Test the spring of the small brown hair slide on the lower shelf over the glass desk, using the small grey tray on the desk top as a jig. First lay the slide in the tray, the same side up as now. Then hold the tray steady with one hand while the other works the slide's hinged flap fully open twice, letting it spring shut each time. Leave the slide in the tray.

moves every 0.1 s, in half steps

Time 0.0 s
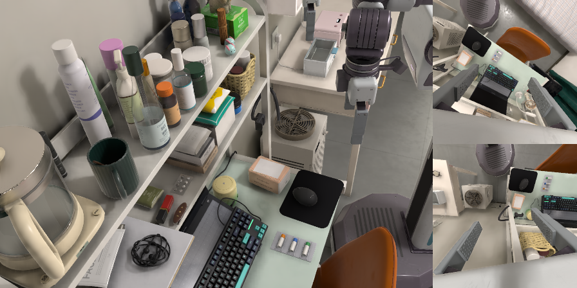C544 R554669536500600500492500400104e616592575 L563667427500600500492500400104e624599436

R504498502500500500460 L504498502500500500460
R500506498500500500460 L500500502500504502460
R496518490498502502460 L492500498498512502460
R491538476494504502461 L480504493494524506460
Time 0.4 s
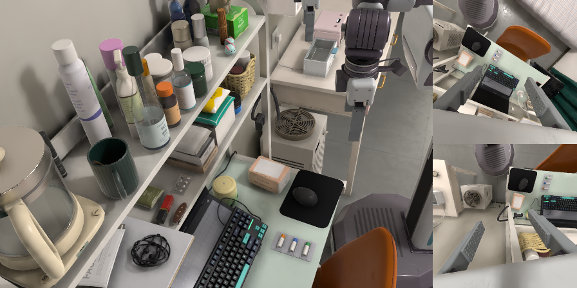C544 R553671535499600499491499400086e615592574 L561667427499600499486499401084e624599436

R484560461492506504500 L469508487492540508461
R478584447490510504500 L455514482490554512500
R479598433486512503500 L447516478485562513500
R485606421484514503500 L441516474483566513500
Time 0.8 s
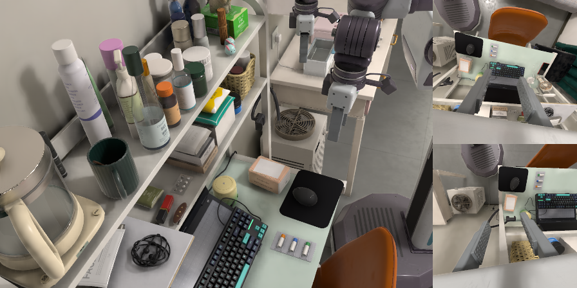C544 R548689523498600492484491402060e604598573 L551671423490599493450489414049e622600435

R493604416480514503500 L439514474481568513500e481516485
R505600412478516501500 L439514474479570513500e477524475
R514596410476518501500e430568489 L439516476477568513500e477532469
R522592405472520499500e428576491 L437516475475566513500e477532473
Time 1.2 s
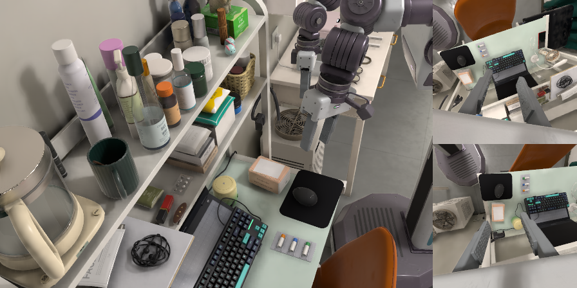C544 R549709504495597478473477407060e591610570 L538674417477596487418474449049e618604431

R528586403470522497500e436578487 L435516475473566513500e475532473
R536578399468526495500 L433514475469566513500e477528479
R546572394464530493500 L433516473467564513500
R554560388460534488500 L433514473466562511500
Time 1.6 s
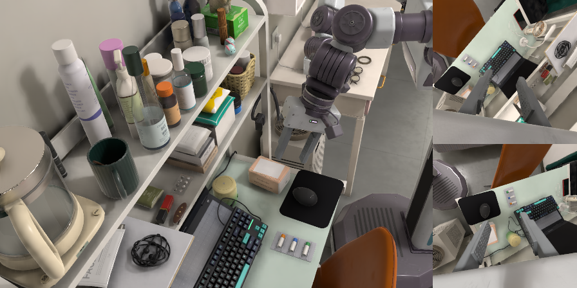C544 R555724486494592460457462418060e580625567 L525678412464592482408462491049e614609427

R563548386459536484500 L433514471464562511500
R564532388457540480500 L429514471460562510500
R564518392455544476500e467596477 L429514471458560510500
R558502402453548474500e469602483 L429516471456556510500
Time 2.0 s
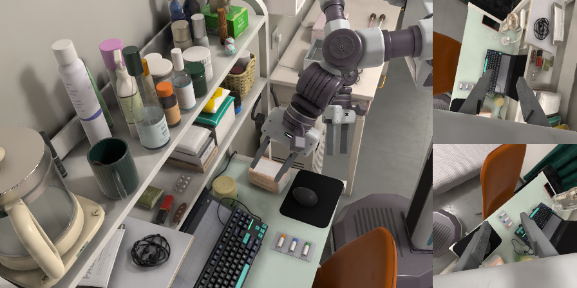C544 R568732460490575435429449452060e572642562 L509682404448582477420462546049e610613426

R553490414453550472500 L427514471454554510500
R545478428455550468500 L427514471452552510500
R538470439457550466500 L425514471448550510500
R526464455459552466500 L431514471450544510500
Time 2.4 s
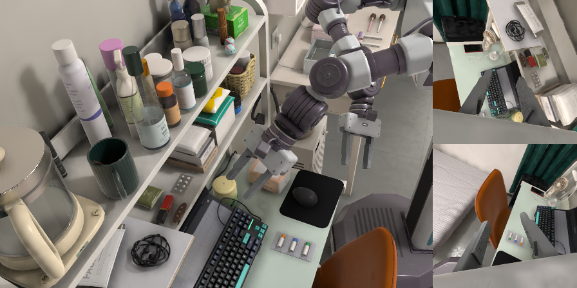C544 R576727446479556420409460496060e569658557 L493685398434570472445481581049e603617425

R515464467463552465500 L439510476454538510500
R507464480463552463500 L453506482462528508500
R498464492465552463500 L468504489474518507500e476528497
R496468502469548465500 L484500495486510503500e484522493
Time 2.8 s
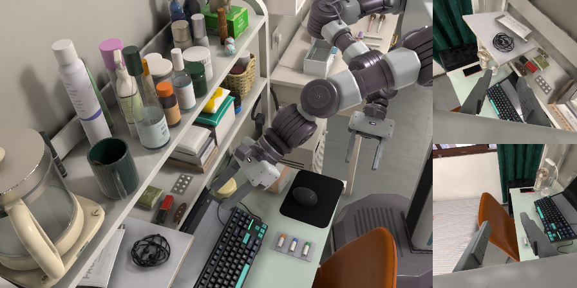C544 R577721442462544419408489537060e570669554 L483687394426559469461499592049e597622426

R492474508473544469500
R492482510479534477500e506556492
R496488510487524483500e504558494
R498492508492514490500e504538496
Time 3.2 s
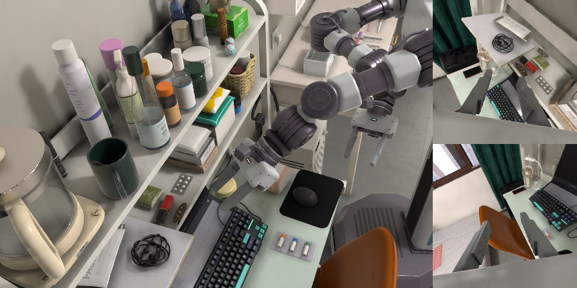C544 R575718443452541422417508555060e571680552 L483687394425559470462500593049e597623425

Re504512496
hold
hold
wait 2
R504498504
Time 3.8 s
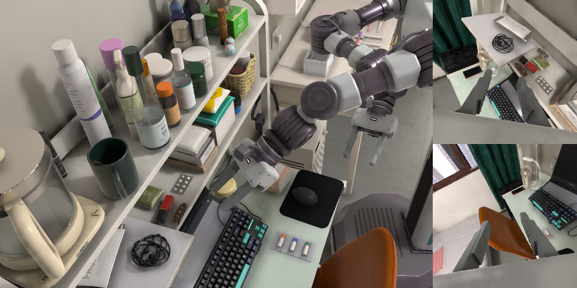C544 R575717443451541423419510557060e571682551 L483687394425559470462500593049e597623425

R506498506 L506496504
R506496506 L506494506
hold
hold
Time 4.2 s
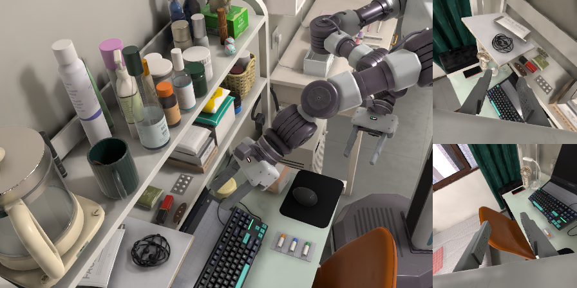C544 R575717444451541423419510557060e571682552 L483687394425559470462500593049e597623425

L504498502
hold
L500500502500500500506
L488506506
L472514511e462528508
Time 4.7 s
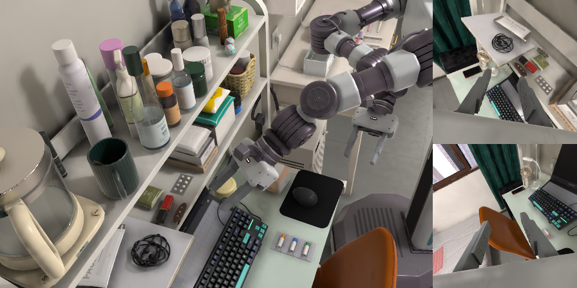C544 R575717444451541423419510557060e571682552 L482687394425559470462500593055e596624425

L449526516500498498500e439544520
L433534519500496496500
L425538523500496496500
L433534523
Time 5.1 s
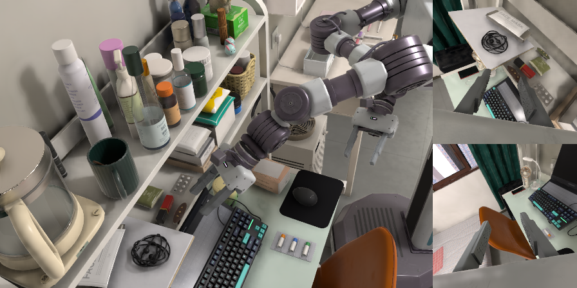C544 R575717444451541423419510557060e571682552 L469694397427561468460501592055e582632432

L451524518500498500500
L474512511
L494502506
hold
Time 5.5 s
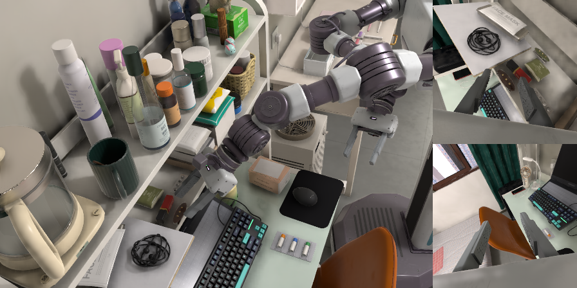C544 R575717444451541423419510557060e571682551 L462699400428561468459500591055e575638437

R504498502 L506496502500500500500
hold
hold
hold
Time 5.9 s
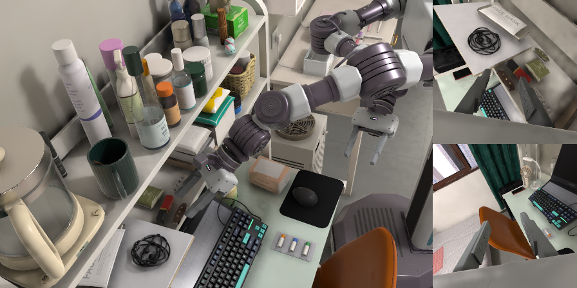C544 R575717444451541423419510557060e571682551 L462698400428561468459500591055e575638438

hold
hold
hold
hold
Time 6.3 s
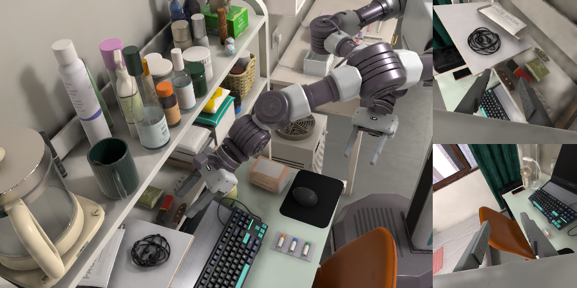C544 R575717444451541423419510557060e571682551 L462698400428561468459500591055e575638437

L500502502
L494506504
L488516506
L486520505
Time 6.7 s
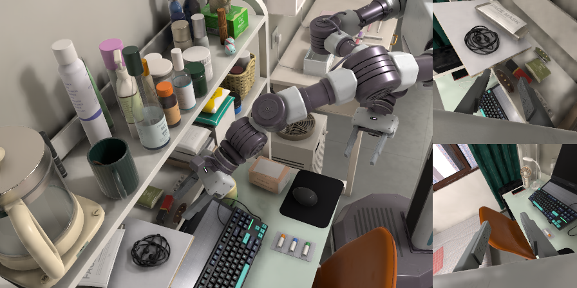C544 R575717444451541423419510557060e571682551 L460701400428562468459500591055e573641439

L488524504
L492520504
L500514504
L504506504
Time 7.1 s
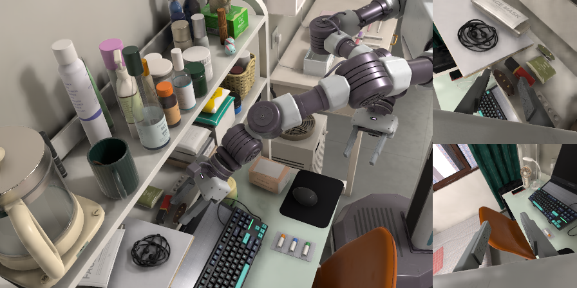C544 R575717444451541423419510557060e571682551 L457705400428562468459500591055e570645440

L506502504
hold
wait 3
L504496502
hold
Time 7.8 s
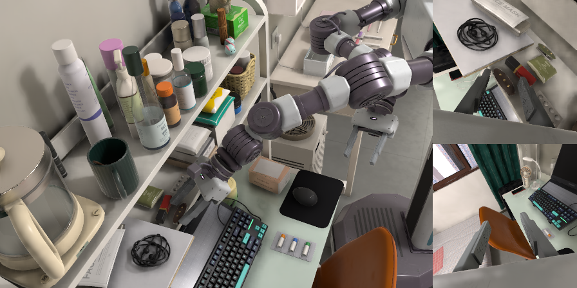C544 R575717444451541423419510557060e571682551 L457706400428561468459500591055e570646440

hold
hold
L502498502500500500463
L500498500
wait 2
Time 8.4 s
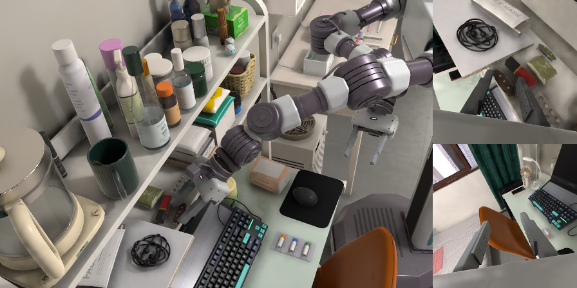C544 R575717444451541423419510557060e571682551 L457706400428562468459500591043e569647440

hold
hold
hold
hold
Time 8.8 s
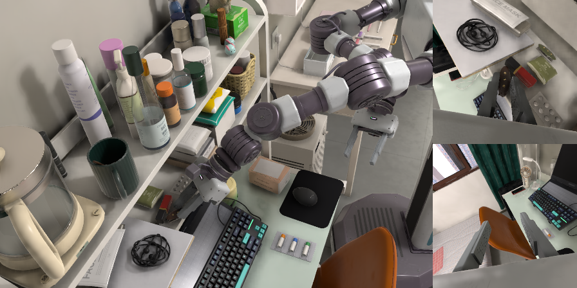C544 R575717444451541423419510557060e571682551 L457706400428562468459500591022e569647440

hold
L506492502500500500495
L510486502
L522476499
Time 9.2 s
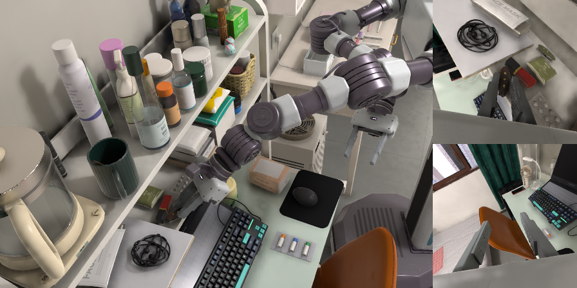C544 R575717444451541423419510557060e571682551 L457705400428562468460500591021e570646440

L536470493
L557470488
L569476487
L560484490
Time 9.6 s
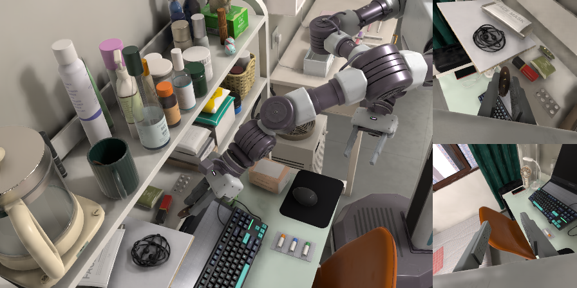C544 R575717444451541423419510557060e571682551 L466700397428561468459500591021e578636433

L542490494
L522494499
hold
L502498502
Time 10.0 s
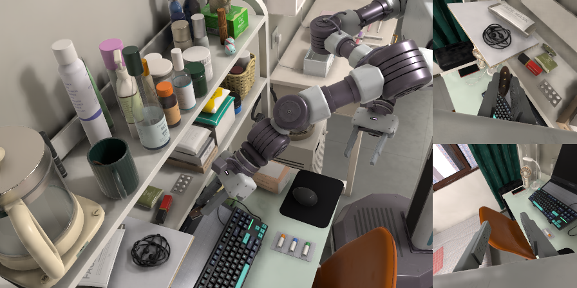C544 R575717444451541423419510557060e571682552 L472699396428562468460500591021e583633430

hold
hold
hold
hold
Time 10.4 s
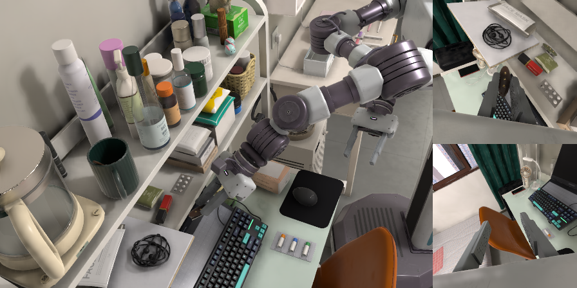C544 R575717444451541423419510557060e571682551 L472699396428562468459500591021e583633430

L506496502
hold
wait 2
L512500508500498500500
L521506519502494498500
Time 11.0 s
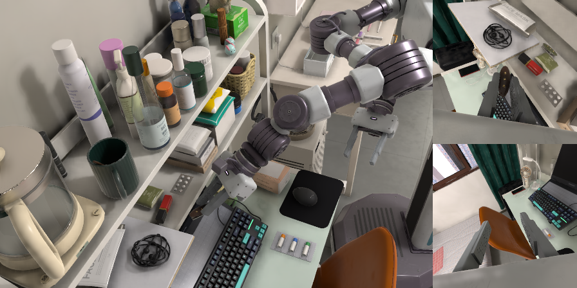C544 R575717444451541423419510557060e571682551 L472699396428562468459500591021e584633430

L539514534504490496500e508498490
L552520550506486494500e512494490
L568528561508480490500e510496492
L575534569510478488500e504496500
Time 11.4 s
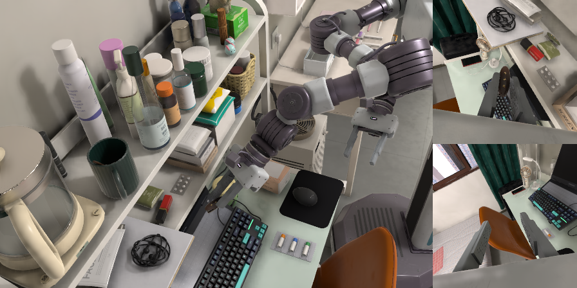C544 R575717444451541423419510557060e571682552 L482704405434566464450498587021e587630428

L579536575510478488500e498492508
L579538577510476488500e489490518
L579536575510476488500e483500515
L581538575510476488500e479504519
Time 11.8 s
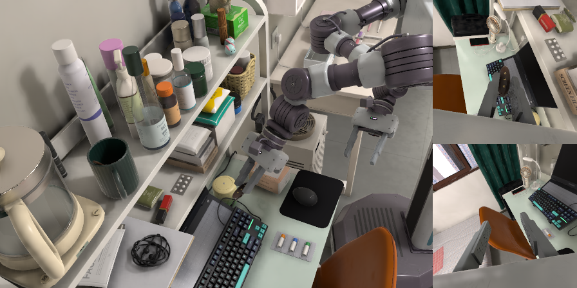C544 R575717444451541423419510557060e571682552 L495710418444572460439497579021e587628429

L581538573510476488500e477502525
L583538575510476488500e471510527
L581538577510476488500e469510529
L581538577510476488500e467506537
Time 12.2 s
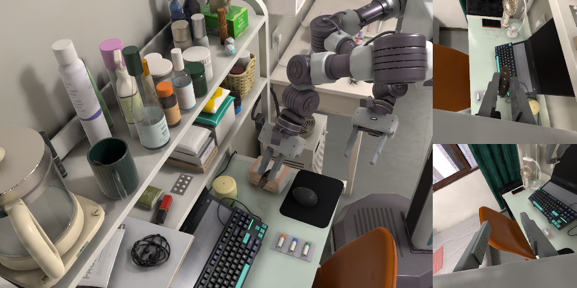C544 R575717444451541423419510557060e571682551 L513719434457579457425496566021e583629434

L581538577511476486500
L583538577511478486500
L575534571508480488500
L566530561508482490500e473518527
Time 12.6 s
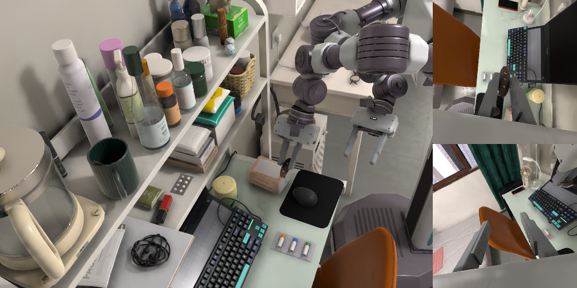C544 R575717444451541423419510557060e571682551 L529726448470585456416498554021e577628443

L548522544506486492500e478528511
L533514529504490494500e484526499
L515506515
hold
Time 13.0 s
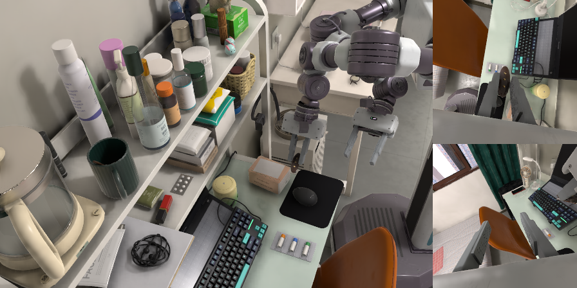C544 R575717444451541423419510557060e571682551 L535730455477587457412500548021e574632444

L504498504
hold
hold
hold
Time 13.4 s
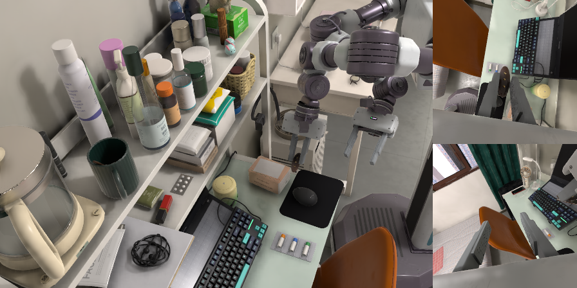C544 R575717444451541423419510557060e571682551 L535730455477587457412500548021e574632444

hold
L500500502
L500500504
hold
hold
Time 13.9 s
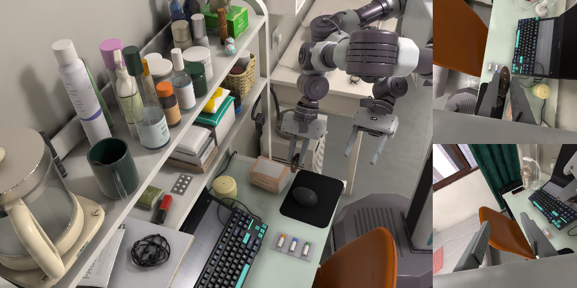C544 R575717444451541423419510557060e571682551 L535730455477587457412500548021e573632445

hold
hold
R504502502e500508502 L502502502
R504508502e500516502 L502510502
R502518502e500522502 L504520502e498528496
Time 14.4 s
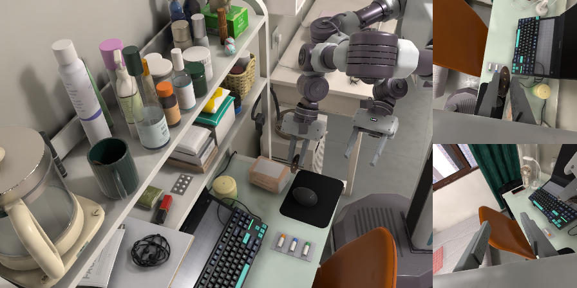C544 R575719444451541423419510557060e571684551 L535732455477587457412500548021e573633445

R502526502e500526502 L504526502e498534496
R502534502e500534502 L502534502e498542498
R502542502e500540502 L502542502e498546500
R502550504e500546502 L504550502e498552500
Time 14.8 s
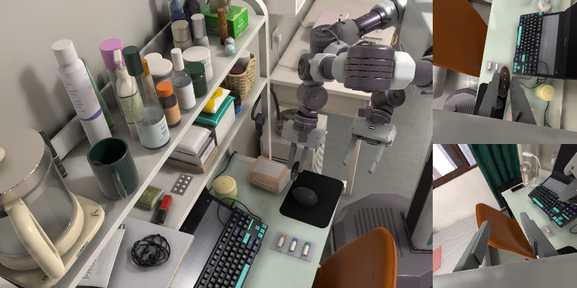C544 R575727444451541423419510557060e571691551 L535740455477587457412500548021e573641445

R502554504e500548502 L502554502e496554500
R504552502e500548502 L502552502e496554500
R504546502e500546500 L502546502e498550498
R504544502e500544500 L504544502e498550498
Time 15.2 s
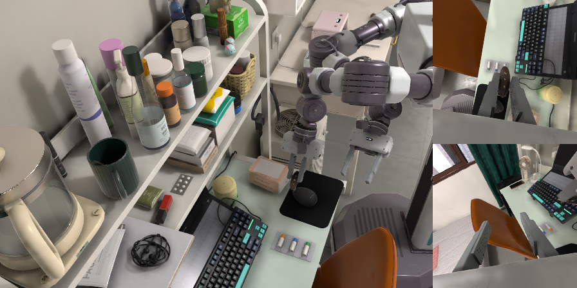C544 R575738444451541423419510558060e571700552 L535751455477587457412500548021e573651445

R504544502e500544500 L504544502e498550498
R504544502e500544502 L502544502e498550498
R502542502e500544502 L502540502e500546498
R502542502e500544502 L502542502e500546500
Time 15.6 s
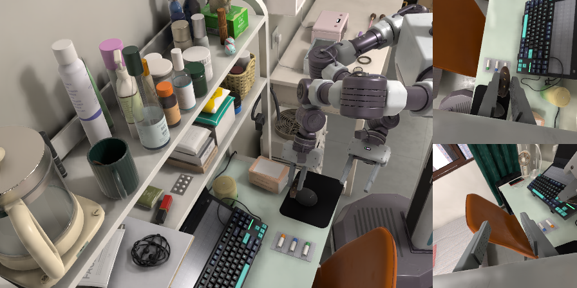C544 R575747444451541423419510557060e571710552 L535760455477587457412500548021e573661445

R502544502e500546500 L502544502e500548500
R504544502e500546500 L502546502e498550500
R504542502e500546500 L502542502e500548498
R504542502e500546500 L504542502e500550498
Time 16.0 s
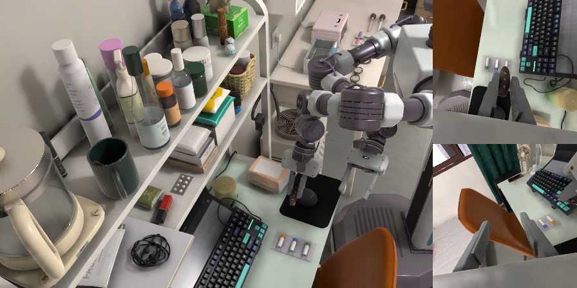C544 R575757444451541423419510557060e571719552 L535770455477587457412500548021e573670445

R502546502e500546502 L504544502e500550498
R502546502e500546502 L504548502e498552498
R502546502e500546502 L502546502e498550500
R502544502e500546502 L502544502e498550500
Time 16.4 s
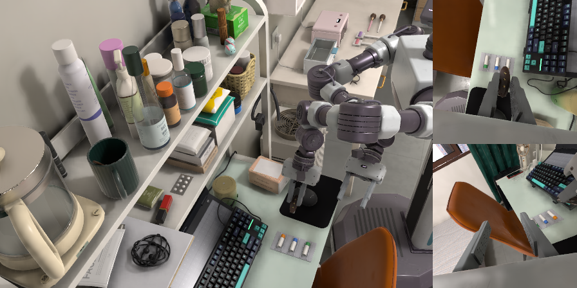C544 R575766444451541423419510557060e571729552 L535779455477587457412500548021e573680445

R502544502e500546502 L502544502e498548498
R502544502e500544502 L502544502e498548498
R504542502e500542500 L502542502e500546498
R504542502e500544500 L502542500e500548498
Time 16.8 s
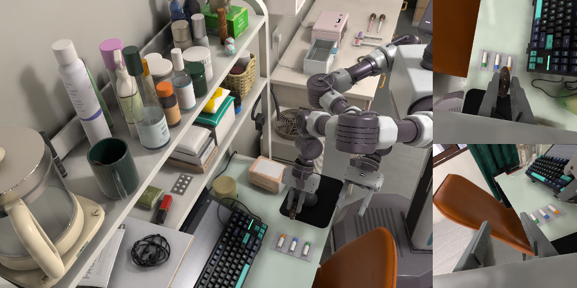C544 R575776444451541423419510557060e571738552 L535789455477587457412500548021e573690445

R504542502e500546500 L502542502e500548498
R502544502e500546502 L502544502e498548500
R502542502e500542502 L502542502e498546500
R502542502e500542500 L502542502e498546498
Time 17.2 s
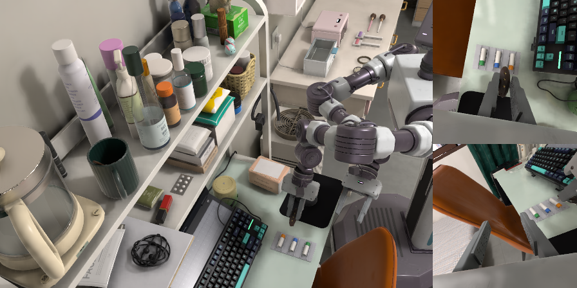C544 R575785444451541423419510557060e571748552 L535798455477587457412500548021e573699445

R502540502e500542500 L502540502e500546498
R502536502e500544500 L504536502e502544498
R502528502e500542500 L502528500e504538498
R504520502e500530500 L502520502e502528498
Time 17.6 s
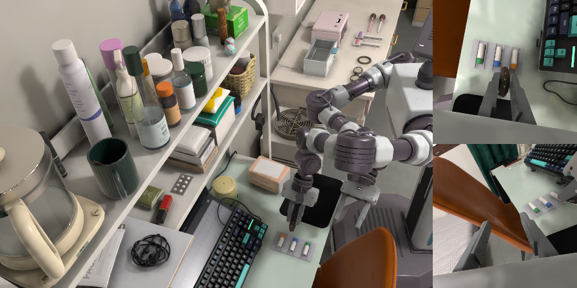C544 R575792444451541423419510557060e571757552 L535805455477587457412500548021e573707444

R504514502e500516500 L502512502e500518498
L504506502
hold
hold
hold
